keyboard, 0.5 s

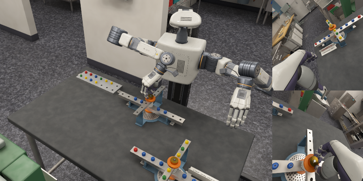R 87 839 1044, -1 100 0, -88 -1 -47, 12, tips 7 34 122, 23 65 125, 6 56 122, -10 43 55, -22 42 51. L 439 758 799, 0 100 0, 41 0 91, 96, tips 15 12 123, 21 -106 124, 4 -106 125, -13 -107 122, -28 -104 102. Base. Camera 971, 1 61 79, 100 -2 0

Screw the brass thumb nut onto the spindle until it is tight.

R> e8 x11 thumb -12 1 2 index 1 2 2 middle 0 -6 -3
